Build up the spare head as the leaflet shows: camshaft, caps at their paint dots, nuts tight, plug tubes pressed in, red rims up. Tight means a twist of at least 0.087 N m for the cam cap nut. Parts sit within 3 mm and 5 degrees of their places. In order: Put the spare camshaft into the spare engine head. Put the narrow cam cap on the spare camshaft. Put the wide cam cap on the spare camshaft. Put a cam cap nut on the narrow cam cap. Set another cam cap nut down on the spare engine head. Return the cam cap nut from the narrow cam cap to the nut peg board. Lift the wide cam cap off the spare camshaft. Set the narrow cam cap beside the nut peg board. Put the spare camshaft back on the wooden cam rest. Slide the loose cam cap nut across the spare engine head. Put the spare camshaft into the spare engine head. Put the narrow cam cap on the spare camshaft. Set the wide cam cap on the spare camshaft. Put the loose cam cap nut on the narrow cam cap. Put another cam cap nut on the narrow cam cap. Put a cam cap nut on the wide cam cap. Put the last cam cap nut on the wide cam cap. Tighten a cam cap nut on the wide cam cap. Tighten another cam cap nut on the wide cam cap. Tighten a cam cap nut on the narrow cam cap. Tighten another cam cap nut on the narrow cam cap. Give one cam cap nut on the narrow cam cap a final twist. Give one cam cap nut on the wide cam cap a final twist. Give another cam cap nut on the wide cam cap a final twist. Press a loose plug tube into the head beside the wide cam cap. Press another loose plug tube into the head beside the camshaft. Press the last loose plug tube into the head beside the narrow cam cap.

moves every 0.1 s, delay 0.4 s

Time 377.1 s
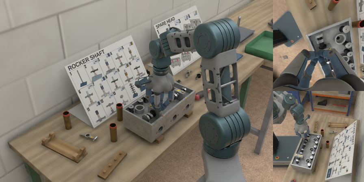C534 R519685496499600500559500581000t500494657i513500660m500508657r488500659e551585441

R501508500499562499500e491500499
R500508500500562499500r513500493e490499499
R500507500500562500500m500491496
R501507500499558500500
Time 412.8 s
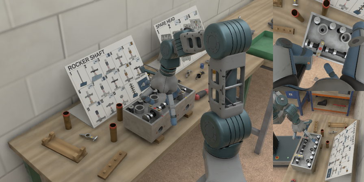C534 R519683496483598506585512552041t500472628i624500638m500532630r376500638e559584437

R500503500506476501500t500503500m500495500e509501502
R500504500506476501500t500501499m500499499
R500506500506478501500t500503497i497500503m500495496r504500503
R500509500504485501500t500501499i500500501m500498499r500500501
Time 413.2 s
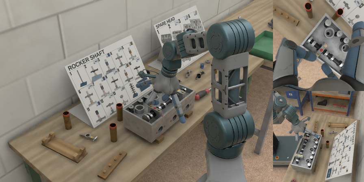C534 R519684497479598507560507579020t500481627i624500638m500520627r376500638e561584437

R500511500502492500500t500503498i496500503m500496497r504500503
R500508500501497500500t500504498i493500506m500494496r506500505
Rt500499501i501500499m500500501r499500499
Rt500498503i504500497m500502504r496500496
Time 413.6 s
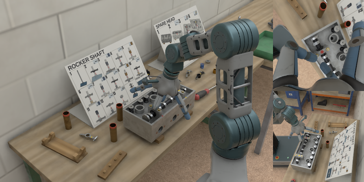C534 R519686497476597508535501594015t500484626i623500639m500517626r378500640e563585439

R501499500500500500500m500503504
R500500500
R500501500
R500505500r500500501
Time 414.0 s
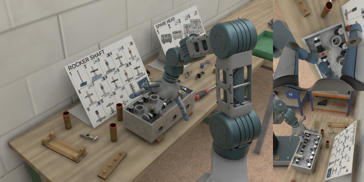C534 R519689496475597508530500595011t500485626i621500640m500515625r379500640e563585440

R500508500500499500500
R500509500r499500500
R500509500
hold
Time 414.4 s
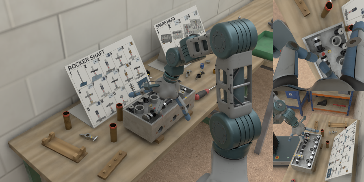C534 R519689496475597508530500595013t500484627i624500638m500516627r376500638e563585440

hold
R500500499
Rt500505500m500495500
hold
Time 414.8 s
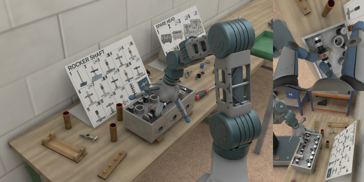C534 R519693497475597507529500596013t500484628i624500638m500516627r376500638e562586442

Rt500505500
R500500500t500505500m500495500
Rt500505500m500495500
Rt500500499
Rt500503496i499500501m500495495r502500502
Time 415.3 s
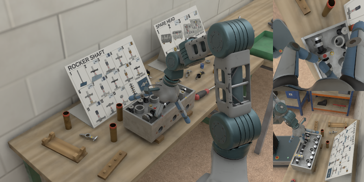C534 R519693496475597507529500596005t500488628i624500638m500512627r375500638e562586442

Rt500507492i496500504m500490489r505500504
Rt500510489i493500506m500487484r507500506
Rt500510490i493500506r507500506
Ri493500506m500486485r507500505
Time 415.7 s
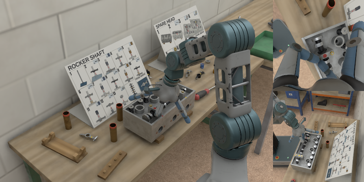C534 R519693496475597507529500596002t500489629i624500638m500510629r375500638e562586442

Ri493500505r507500505
Ri493500505r507500505
Ri494500504r507500505
Ri493500505r507500505
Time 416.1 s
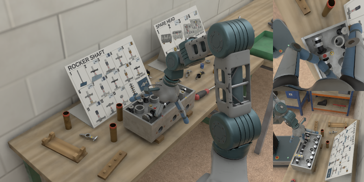C534 R519693496475597507529500596002t500489628i618500644m500510628r382500644e562586442

Ri493500504r507500504
hold
Ri499500500r504500502
Ri497500501r505500502
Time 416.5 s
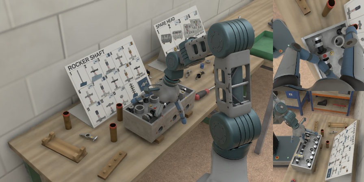C534 R519693496475597507529500596002t500489628i610500649m500510628r391500650e562586442

Ri495500502r505500502
hold
Ri495500502r503500501
hold
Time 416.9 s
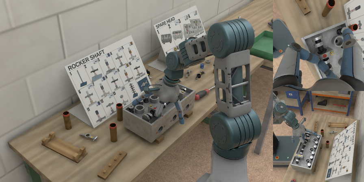C534 R519693496475597507529500596002t500489628i603500653m500510628r399500654e562586442

hold
R500500500500506500500
R500500500500512500500
R500500500500515500500
R500500500500516500500
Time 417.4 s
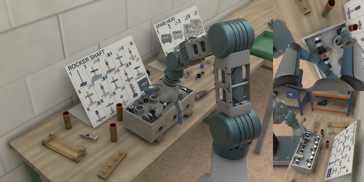C534 R519693496475597507529500596002t500489628i598500655m500510628r403500655e562586442

R500500500500516500500
R500500500500515500500
R500500500500515500500
R500500500500516500500
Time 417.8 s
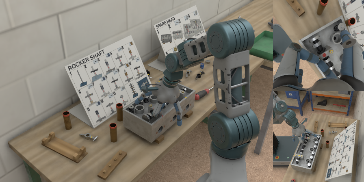C534 R519693497477597512548500588002t500489628i598500655m500510628r403500655e561585440

R500500500500516500500
R500500500500515500500
R500500500500515500500
R500500500500514500500
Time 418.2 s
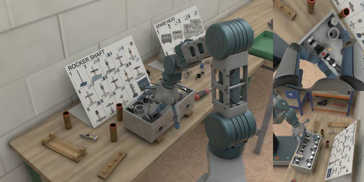C534 R519693497481597517567500574002t500489628i598500655m500510628r403500655e559584437

R500500500500509500500
R500500500500504500500
hold
hold
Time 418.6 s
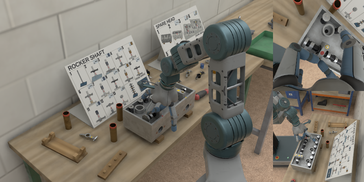C534 R519693497485597521582500557002t500489628i598500655m500510628r403500655e557584436

Rt500508493m500489488
Rt500503498m500496496
Rt500499500m500501500
Rt500496500m500503500
Rt500494500m500506500
Ri512500494m500506500r488500494
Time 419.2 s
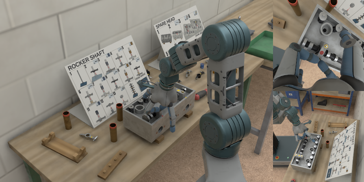C534 R519693497486597522583500556002t500489628i598500655m500510628r403500655e557583435

Ri515500492r485500492
Ri518500489r481500489
Ri514500490r486500490
Ri512500491r488500490
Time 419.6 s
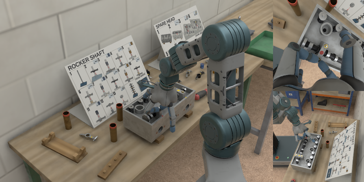C534 R519693497486597522583500555010t500485628i598500655m500514628r403500655e557583435

Ri508500493
Rr495500495
Ri502500498
R500499501500499500500
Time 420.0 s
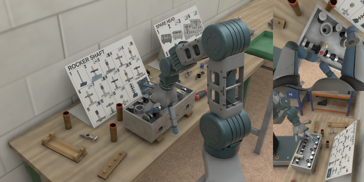C534 R519693497485597522583500555014t500483628i619500643m500517628r381500643e557583435

R499492501500497500500
R497485503499492499500
R494486506499482498500
R490492509498473497500
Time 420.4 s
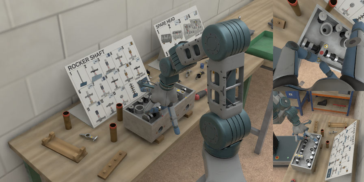C534 R519693497485597521583500556014t500483628i624500639m500517628r377500639e557583435

R488497511498469497500
R488498511498468498500
R489499509499470500500e500508521
R491500508499475501500
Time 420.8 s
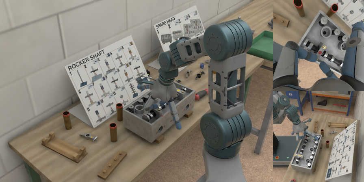C534 R516688499483597516567499575015t500483628i624500638m500517628r376500638e557584437

R494503506499483501500
R496505503500490500500
R498504501500496500500
hold
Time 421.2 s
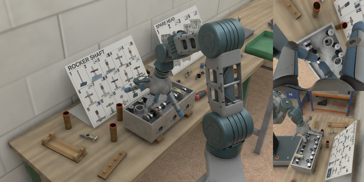C534 R512687503480598506529500596015t500483628i624500638m500517628r376500638e556587445

hold
R500505500500500500500
R500509500
R500510500
